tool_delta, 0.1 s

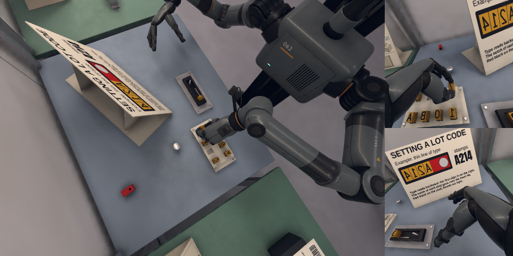R -31 597 521, 32 68 -66, -94 16 -29, 96, tips 17 -13 122, 29 106 123, 6 107 125, -18 107 121. L 113 636 184, -24 92 30, 70 -4 71, 6, tips 15 -31 123, 25 -63 125, 6 -44 69, -13 -40 61. Base. Camera 715, 11 95 28, 99 -11 0

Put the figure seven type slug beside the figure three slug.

R500500500t500500500 L541537510500500500494t503486496i499514495m500500498r500500498 B500500500
